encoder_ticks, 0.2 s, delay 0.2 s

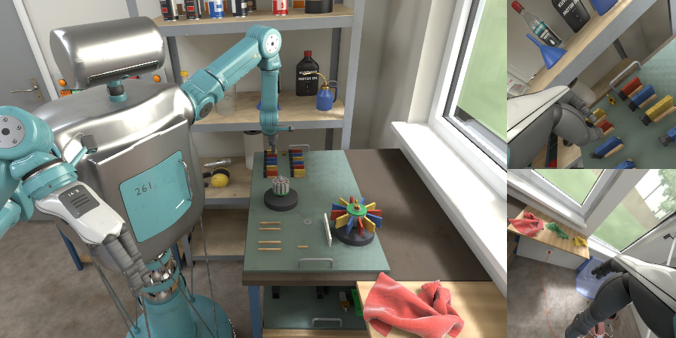R joints 81 58 -30 135 79 -115 60, 390 -266 1178, 0 0 -100, 100 0 0, 96, tips 15 -12 123, 21 106 124, 4 106 125. L joints -19 124 -64 120 -134 34 4, 80 633 868, 0 0 -100, 58 -81 0, 5, tips 15 -32 124, 15 -61 125, 6 -44 75. Torso joints 317. Base. Camera 770 -412 1541, -52 68 -52, 81 58 -6
2964,2706,1708,3582,2946,735,2735,96,15,-12,123,21,106,124,4,106,125,1829,3454,1323,3408,528,2435,2093,5,15,-32,124,15,-61,125,6,-44,75,317,0,0,2048

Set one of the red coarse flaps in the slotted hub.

2965,2706,1708,3583,2946,735,2735,96,15,-12,123,21,106,124,4,106,125,1842,3446,1305,3405,485,2437,2099,5,15,-32,124,15,-61,125,6,-43,74,317,0,0,2048
